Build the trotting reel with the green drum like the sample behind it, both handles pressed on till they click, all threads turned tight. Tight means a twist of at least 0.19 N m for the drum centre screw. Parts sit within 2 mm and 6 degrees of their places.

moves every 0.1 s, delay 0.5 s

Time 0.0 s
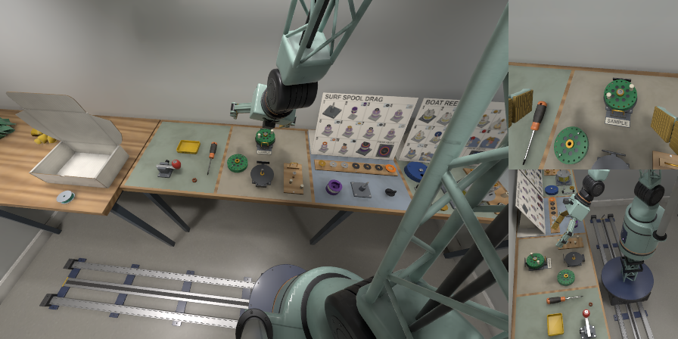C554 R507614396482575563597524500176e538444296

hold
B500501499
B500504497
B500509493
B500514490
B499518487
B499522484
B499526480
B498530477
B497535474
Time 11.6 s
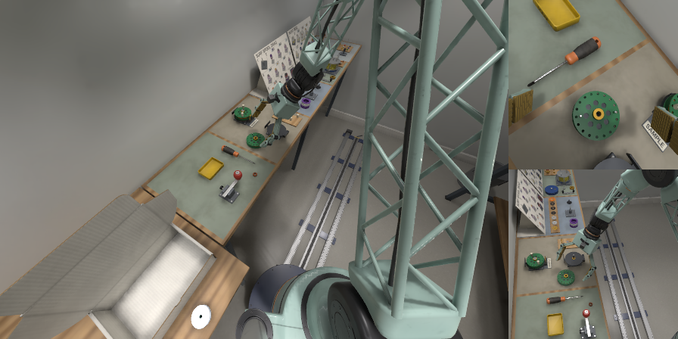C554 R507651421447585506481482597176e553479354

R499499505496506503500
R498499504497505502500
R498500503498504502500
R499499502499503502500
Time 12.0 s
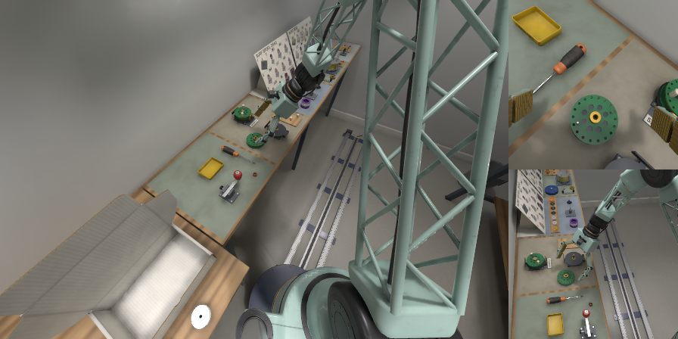C554 R505650424443582506498491600176e554481356

R500499502499502501500
hold
hold
hold
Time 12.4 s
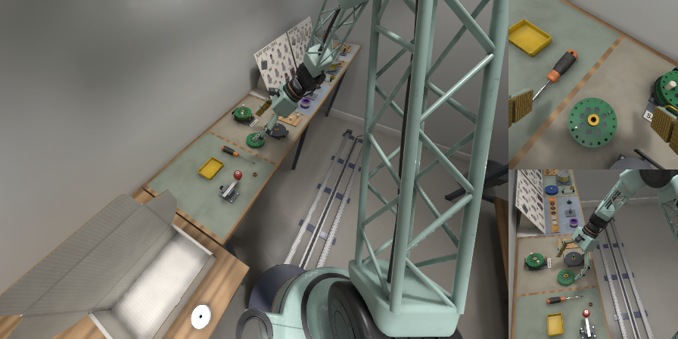C554 R505650426440580506508498600176e556483358

R500512499500500500460
R499524499500500501460
R499531500500500501460
R500527500500500500460
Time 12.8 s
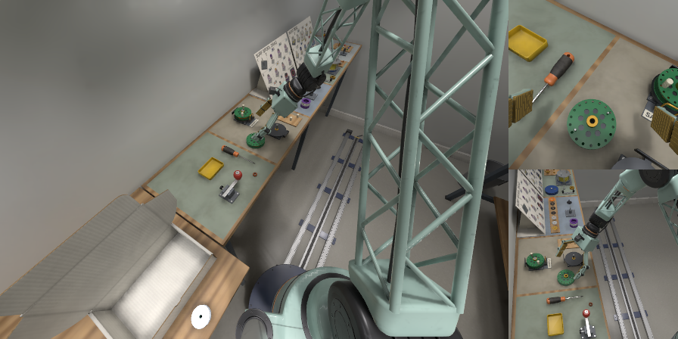C554 R504650427439579507511500599176e556483358

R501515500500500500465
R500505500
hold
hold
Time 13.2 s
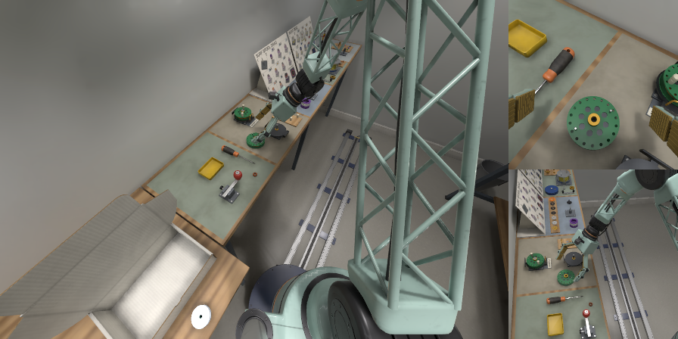C554 R504657427438579506511500599166e556487361

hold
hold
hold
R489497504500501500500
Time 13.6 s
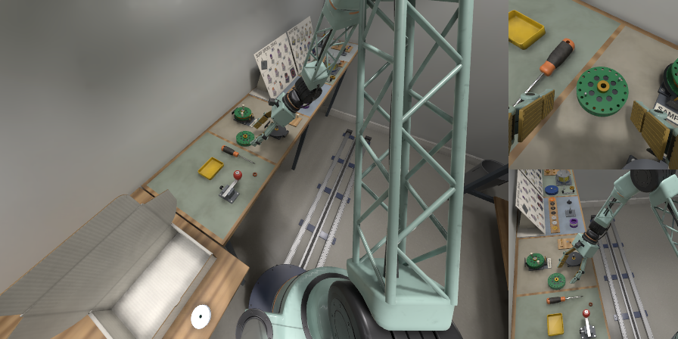C554 R504662427438578506510501599124e556492366

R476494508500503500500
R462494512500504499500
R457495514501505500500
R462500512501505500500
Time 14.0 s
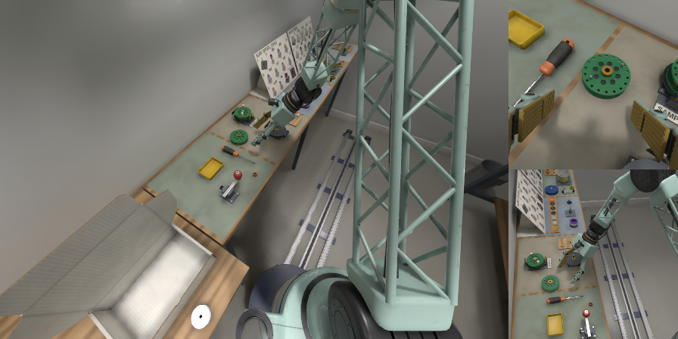C554 R504662427438578506511500599124e556492366

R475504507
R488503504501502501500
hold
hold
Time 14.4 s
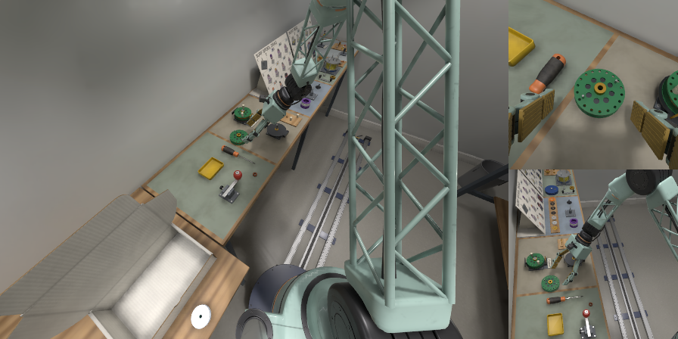C554 R492660431439579509515501599124e549491365

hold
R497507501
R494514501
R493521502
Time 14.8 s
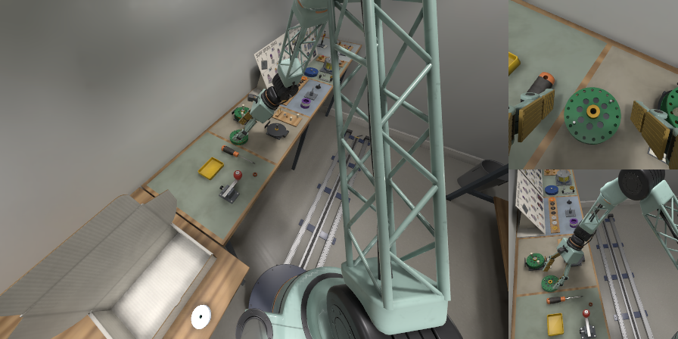C554 R482661434440579511519500598124e541492365

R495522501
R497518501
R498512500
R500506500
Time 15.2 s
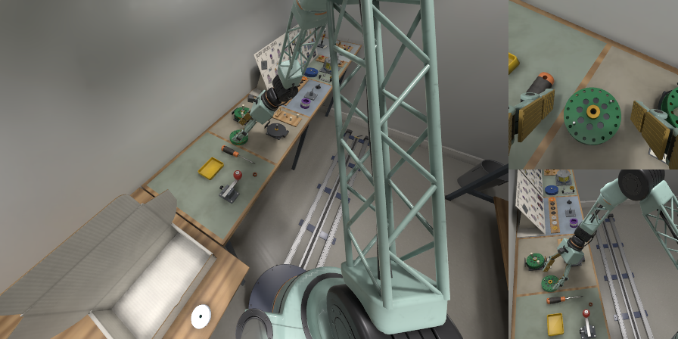C554 R482663434439578512519500598124e541493366

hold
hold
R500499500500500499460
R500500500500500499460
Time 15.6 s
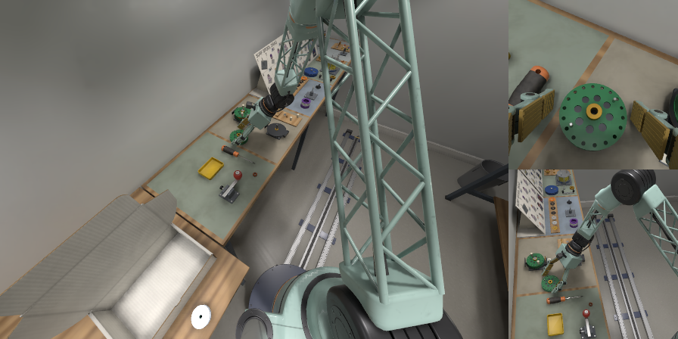C554 R480671434439578511519500598124e539500371

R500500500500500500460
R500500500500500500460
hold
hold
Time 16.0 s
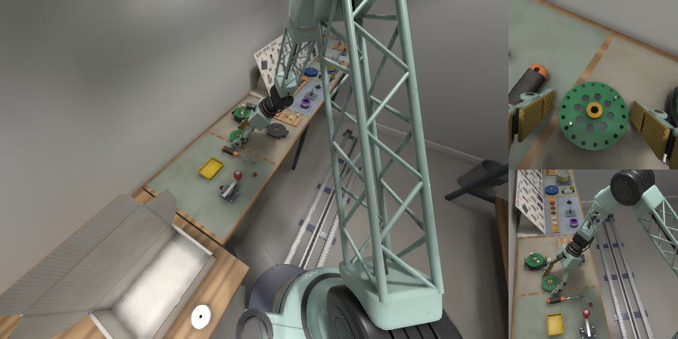C554 R480672434439578512519500598124e538501371

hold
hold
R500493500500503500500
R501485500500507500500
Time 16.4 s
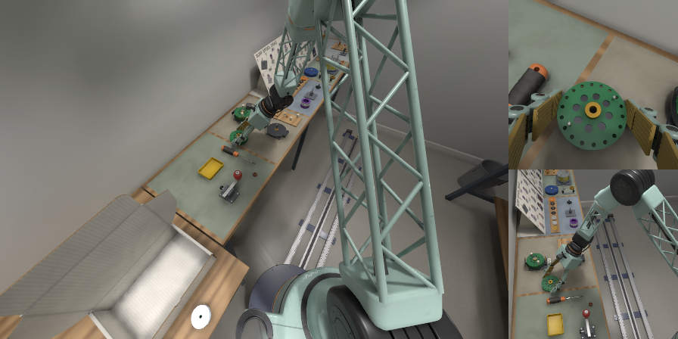C554 R480672434440579512519500598102e538501371

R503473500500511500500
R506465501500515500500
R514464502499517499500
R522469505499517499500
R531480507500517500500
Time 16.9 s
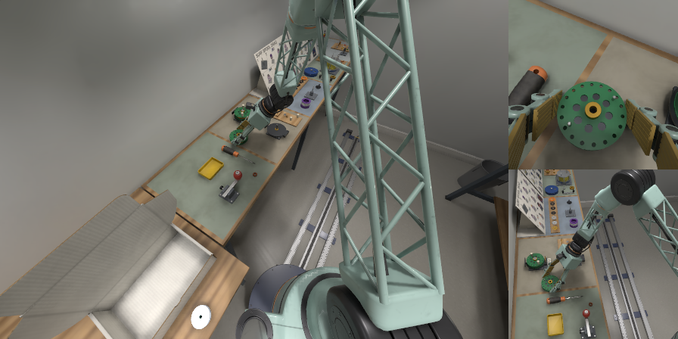C554 R480670434440578514522500597102e538500370

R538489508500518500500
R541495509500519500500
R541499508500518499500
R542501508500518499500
